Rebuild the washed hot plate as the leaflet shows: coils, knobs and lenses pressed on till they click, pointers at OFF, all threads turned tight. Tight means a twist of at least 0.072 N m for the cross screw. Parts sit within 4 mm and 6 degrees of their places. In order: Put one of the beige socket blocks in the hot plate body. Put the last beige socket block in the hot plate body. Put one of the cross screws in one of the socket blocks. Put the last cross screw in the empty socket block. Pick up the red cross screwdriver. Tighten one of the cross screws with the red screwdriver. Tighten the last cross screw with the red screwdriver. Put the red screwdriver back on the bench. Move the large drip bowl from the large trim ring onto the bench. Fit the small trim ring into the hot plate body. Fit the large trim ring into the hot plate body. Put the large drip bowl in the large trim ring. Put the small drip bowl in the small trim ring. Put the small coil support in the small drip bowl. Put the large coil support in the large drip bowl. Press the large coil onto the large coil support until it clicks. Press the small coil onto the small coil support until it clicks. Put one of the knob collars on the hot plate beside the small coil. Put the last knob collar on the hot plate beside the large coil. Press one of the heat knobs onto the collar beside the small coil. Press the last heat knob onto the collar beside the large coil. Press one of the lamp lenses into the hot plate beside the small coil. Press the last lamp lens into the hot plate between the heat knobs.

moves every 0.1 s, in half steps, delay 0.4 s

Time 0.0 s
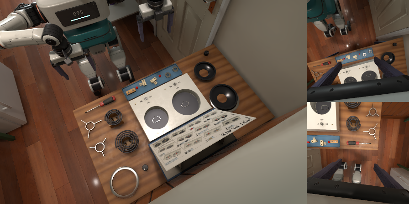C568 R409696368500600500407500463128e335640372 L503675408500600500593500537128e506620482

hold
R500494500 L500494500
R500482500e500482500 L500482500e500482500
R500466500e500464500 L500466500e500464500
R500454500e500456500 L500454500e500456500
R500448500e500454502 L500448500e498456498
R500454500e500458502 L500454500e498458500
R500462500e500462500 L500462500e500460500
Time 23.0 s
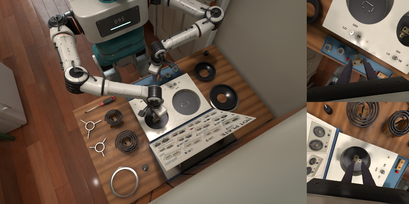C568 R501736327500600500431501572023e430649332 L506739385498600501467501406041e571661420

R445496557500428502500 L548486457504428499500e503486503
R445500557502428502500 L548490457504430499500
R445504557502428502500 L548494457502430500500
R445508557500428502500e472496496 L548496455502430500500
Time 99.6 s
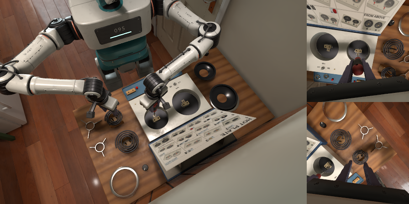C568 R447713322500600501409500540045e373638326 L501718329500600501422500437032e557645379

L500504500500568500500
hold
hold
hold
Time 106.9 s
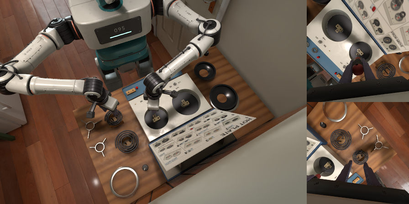C568 R447713322500600501409500540045e373638326 L501717329500600500504500400032e556641380

L500500500500386500500e494482501
L500500500500388500500
L500498500500388500500e494484501
L502500500500388502500e495480503
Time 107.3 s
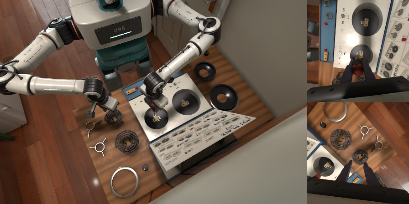C568 R447713322500600501409500540045e373638326 L501717329500600499584500446032e556638380

L502500500500388502500
L500498502500388500500
L500500500500396500500e490480502
L500504500500436500500
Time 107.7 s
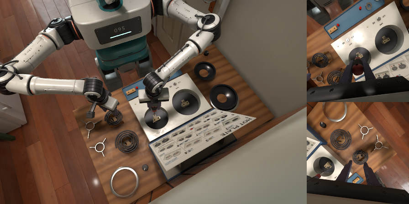C568 R447713322500600501409500540045e373638326 L501717329501600499598500519032e554635380

L500508500500486500500
L500506500500544500500
L500504500500590500500
L500504500500612500500e510520498
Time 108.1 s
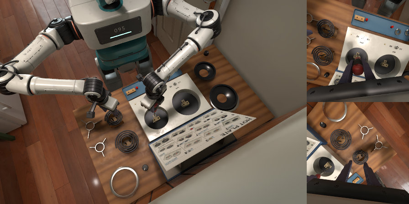C568 R447713322500600501409500540045e373638326 L501717329500600500553500585032e553631381

L500504500500616500500
L500504500500616500500
L500504500500616500500e506518499
L500504500500616500500
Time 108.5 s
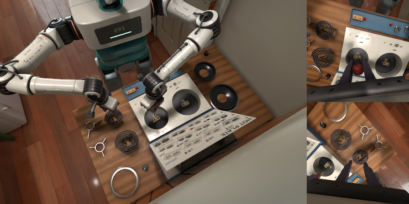C568 R447713322500600501408500540045e373638326 L501718329501600499572500570032e553633380

L500504500500616500500e506518499
L500504500500616500500
L500504500500616500500e504514499
L500504500500616500500
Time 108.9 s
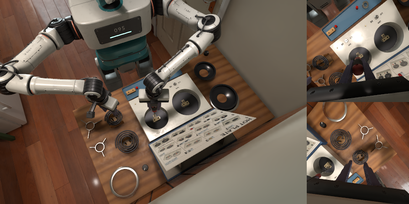C568 R447713322500600501409500540045e373638326 L501718329500600499600500490032e555636380

L500504500500616500500
L500504500500616500500e502512498
L500504502500616500500
L500504502500616500500
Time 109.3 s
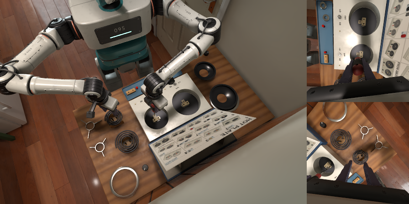C568 R447713322500600501409500540045e373638326 L501718329500600500557500418032e556640380

L500504500500608500500e502510500
L500504500500568500500
hold
hold
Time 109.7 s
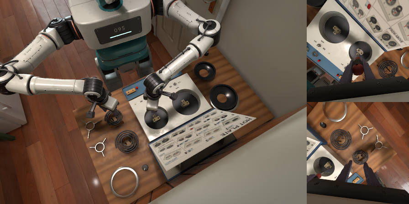C568 R447713322500600501409500540045e373638326 L501718329500600500463500407032e556643379

hold
R513496505503514487500 L500502500500498500500
R531488512511530475500 L500496500500494500500
R547478518519540467500 L500472500500494500500
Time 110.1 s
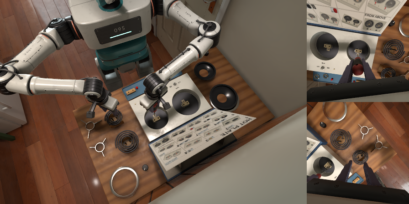C568 R447713322500600501409500540045e373638326 L501718329500600501430500428032e556643379

R562472523525546462500 L500446500
R571466528530548461500 L500448500
R572464529535548462500 L500464500500494502500
R567466524537546463500 L498470500499468506500e506480511
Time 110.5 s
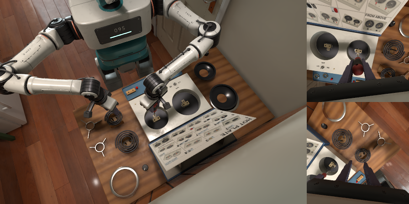C568 R450712324509599504414506550045e369640327 L501718329500600501432500427032e556643379

R558470522538540467500 L494472501498438511500
R538478516529528475500 L493476504499420515500
R520488508521518483500 L491484504501412516500
R511494504510508492500 L489490506504410518500e521492520
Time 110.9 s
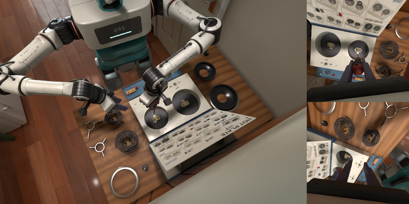C568 R465705329540590516441512580045e363644329 L501708329499600500434500425032e556639380

R504498501503502497500 L487492507507410521500e521490522
L489494506511410522500e521494522
L487496507513410522500
R498500500500500500500 L487498507515412521500
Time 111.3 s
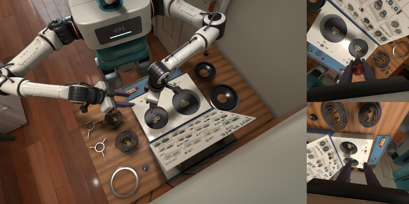C568 R474700333561576524462501593045e359649331 L500703330490599497485495401032e560637384

L488500509517412523500
L488502509520414524500e522500524
L488504509522414526500e520496524
L487502507524414527500e520498524
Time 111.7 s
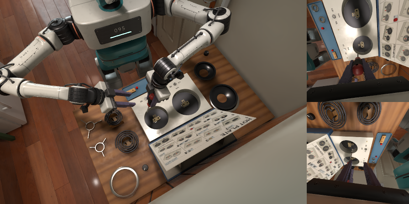C568 R475700333562575524463500593045e359650331 L497702331478597492551505414032e565635389

L487502507529416529500e517500523
L488504509531418530500e517502523
L488504509533420530500e517502523
L490504508535420529500
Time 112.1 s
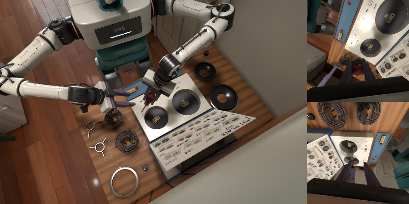C568 R475700333562574524463500593045e359650331 L494702333467594487590527465032e569635394

L487504507537422531500
L487506507540424532500
L488506509542424534500e513498522
L490504508542426534500
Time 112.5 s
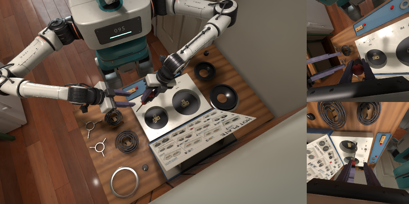C568 R475700333562575524463500593045e359650331 L491703335456588483582547531032e573635399

L491504506544428533500
L491504504546432535500
L493502504546438533500
L495500503537452527500
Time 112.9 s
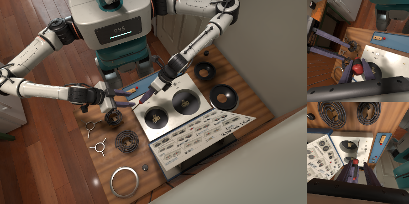C568 R475700333562575524463500593045e359650331 L488704336446581480536544582032e576636404

L497500503524468517500
L498500500512484510500
hold
hold
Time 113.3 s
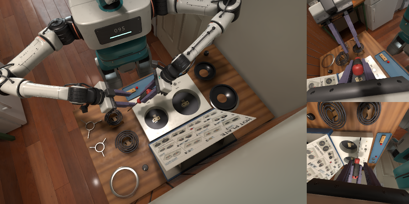C568 R475700333562575524463500593045e359650331 L486705337437574476479514597032e578637407

L500500500500500500500
hold
hold
R511514504e511498494
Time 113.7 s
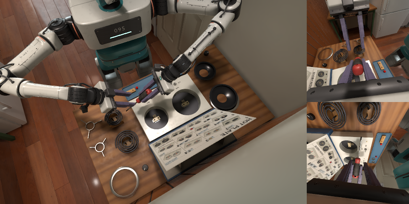C568 R475700333562575524463500593045e359650331 L486705337435571474464500593032e579638408

R523528509e516496490
R529536512e526504486 Le498494500
R533538511
R529532510
R518526508
R511514504
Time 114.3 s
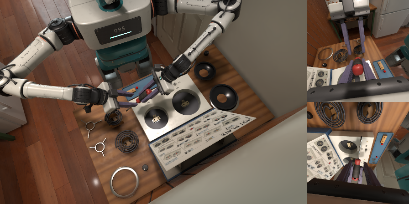C568 R478704334562575524463500593045e361649330 L486705337435571474464500593032e579638408

R504506501
hold
R500500500
R500500500500500500460
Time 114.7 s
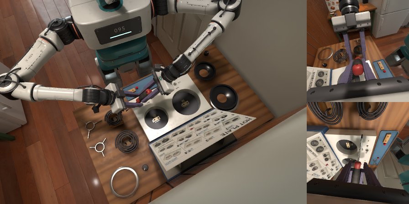C568 R483710336562575524463500593045e367652327 L486705337435571474464500593032e579636408

R500500500500500500460
R500500500500500500460
R500500500500500500469
hold
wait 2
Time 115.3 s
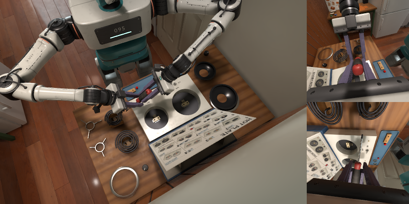C568 R484711337562575524463500593031e367652326 L486705337435571474464500593032e579636408

hold
hold
hold
L500500500500500500520
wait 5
L507492503
L520480508
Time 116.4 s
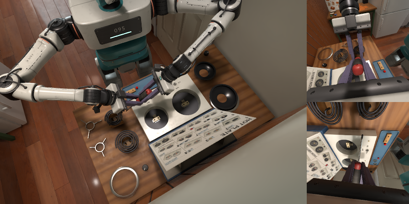C568 R484711337562575524463500593025e367652326 L486705337435571474464500593051e579636408

L536462515
L549446520
R482504504495500507500 L551444520
R453516510490498519500 L543452517
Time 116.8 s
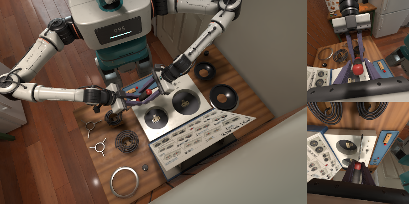C568 R483711336562575524463500593025e367652326 L487704338435571474464500593052e580636411

R425530514487496527500 L536472515496508493494
R408542518486496530500 L533498511486522481500
R400552522488496529500 L545520511475536471488
R398556522487494527500e464494522 L569534516472546463500e506506519
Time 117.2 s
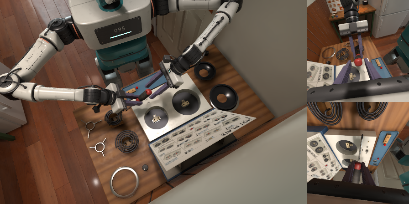C568 R482711337560576523463501593025e367651327 L496694341435571474464501593052e583636420

R400556522489494527500 L588544520471552459495e507508525
R402558521489496527500 L597548522473556459500e508512527
R402562519489496527500 L600552526477556462495e508516527
R404564519489496527500 L600554526480556463500
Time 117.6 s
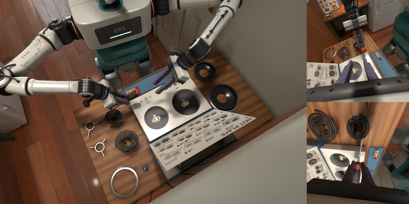C568 R463720341543589516461503592025e360649330 L505692344440577476480515597040e584637425

R410566519489496527500 L599554524482556465496
R418570518489494527500 L597554524486556464500
R435564512493496524500 L597554524488556466496
R459550507494498518500 L597554524491556467500
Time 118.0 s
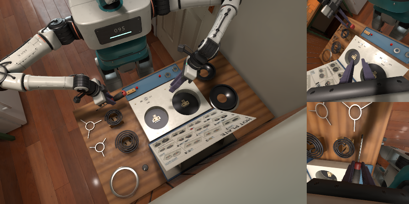C568 R441733345524597509457503590025e352650336 L525703349456588481527533590030e586640431

R480532502496498511500 L595556524493558469500e501508516
R494514501 L595558524496560470500
R498504500500500502500 L593560523498560470500
L591564523501560469500
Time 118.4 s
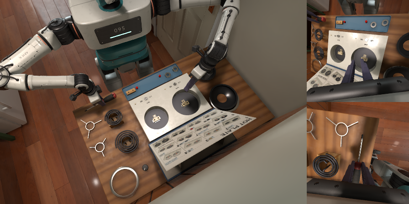C568 R423748348505600502453501588025e350655337 L547715355472595485569530565022e588645437

R500500500 L586566520504560471500
L576570518506560472500
L558566514507554476500
L535552509506540482500e500504482
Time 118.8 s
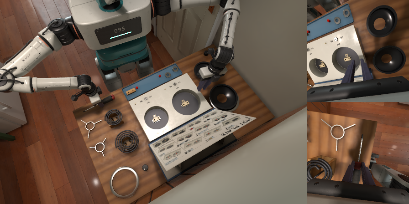C568 R421753349500600500453500588025e352657335 L570729361491599491597511521022e588649440

L515534505504522489500e499498488
L504514501501510496500
hold
L500500498
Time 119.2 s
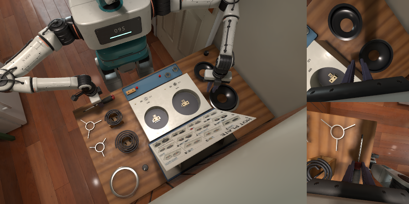C568 R421753349500600500453500588025e352657335 L584742365506600496598494483022e588651438

hold
L500500500
hold
hold
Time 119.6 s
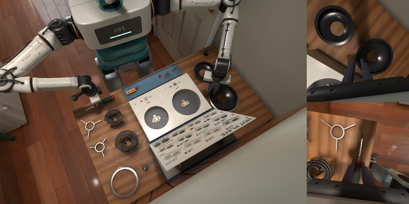C568 R421753349500600500453500588025e352657335 L586747365510599497595490472022e588651436

R502512502503498493500 L500508500
R504524501506498489500e472520522 L498516500
R500524502504500491500 L498518500e501516496
R500520500 L500516500
R500512500 L500512502
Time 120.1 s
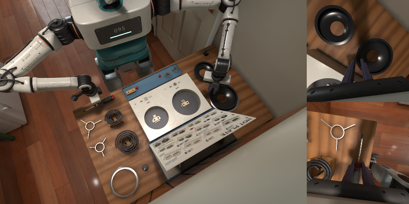C568 R421753349501600501452500588025e352657335 L586747365510599497595490472022e588651436

R500506500 L500506498
hold
hold
hold
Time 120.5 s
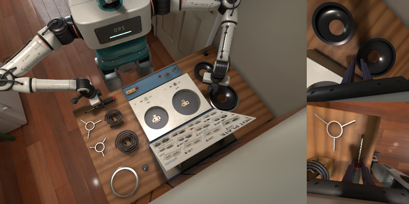C568 R421758349505600503452500588025e349660338 L586751365510599497595490472022e588653436

R500504500500500500513 L500500500500500500478
hold
hold
hold
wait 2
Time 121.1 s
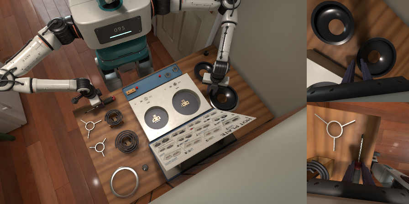C568 R421758349505600503452500588025e349660338 L586751365510599497595490472022e588654435

R500492500 L500492500
R500478500 L500480500
R500464500 L510466498500502498500
R500456502 L523458493500506498500
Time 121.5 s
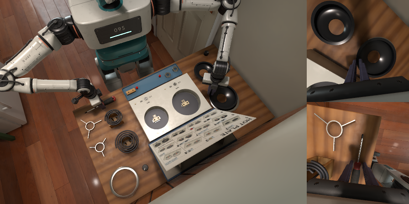C568 R421758349506600503452500588038e349660337 L586751365510599497595490472011e588654435

R504450491500502500497 L544462486500510500500
R511442473500504500500 L567474479500512500500
R520442451498506502500 L584486474500512498500
R528448429497508503500 L588496473500512498500
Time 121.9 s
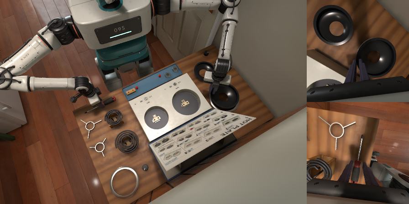C568 R421753349506600503452500588038e348659339 L588746365510599497595490471011e588653437

R533458415496506501500e535470474 L590504472500512498500
R536466410496506501495e535474474 L590508472499512496500
R537474408496506501493e539484473 L586510473499512496500e493512450
R537478408496506501500e543490472 L583512476500512498500e489510441
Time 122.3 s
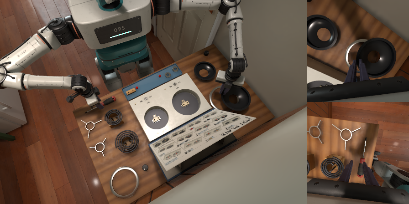C568 R425739339505600501456501590035e349653338 L605741360509600496592491461011e588652433

R537482406496508501500e547488471 L569508479499512496500e486514446
R537490406496508501500e547492473 L548508486499510496500
R539492406496506499496e550494475 L529504492
R537496406496506499500 L514502497500502498500
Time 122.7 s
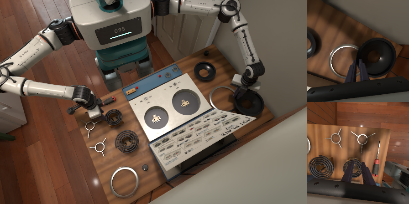C568 R434732319504600499460503592028e358648331 L624743354508600495588491453011e586655421

R537502404496506501500
R537506404494506501500
R537512404494506499500 L502500500
R537520406494506499500
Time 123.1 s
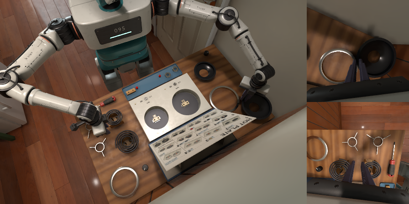C568 R441730300504600497464504593024e367647327 L631745352509599495585490449011e584658416

R535530408494508499500
R534540413494508501500
R528554422494506501500
R523568438494506499500
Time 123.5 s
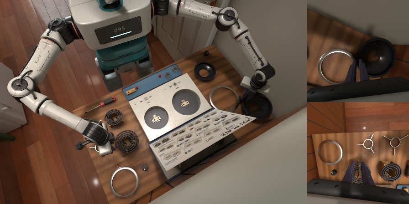C568 R450732280503600495469506595024e382649322 L632745352509599495585489448011e584658415

R515568458
R508554478496502501500
R500534492496502501500
R499516496
